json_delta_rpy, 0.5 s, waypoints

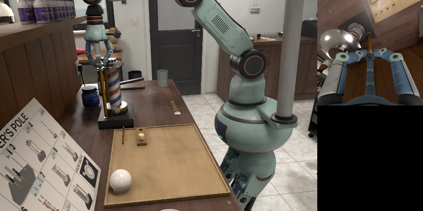R 598 8 282, 2 0 -100, 82 58 1, 19, tips 0 -18 146, 15 9 146, -15 9 146. Base. Camera 454 982 494, -8 -92 -39, -99 10 -3

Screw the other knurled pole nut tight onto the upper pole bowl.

{"arm": {"position": {"x": 0.2, "y": -0.2, "z": 0.9}, "rotation": {"roll": 0.6, "pitch": 0.5, "yaw": -64.3}, "grip": 0.03, "thumb": {"thumb_x": 0.0, "thumb_y": 10.7, "thumb_z": -4.8}, "index": {"index_x": -13.6, "index_y": -7.4, "index_z": -7.0}, "middle": {"middle_x": 12.1, "middle_y": -7.6, "middle_z": -6.4}}, "base": {"forward": -0.1, "left": 0.1, "turn_left": 0.0}}
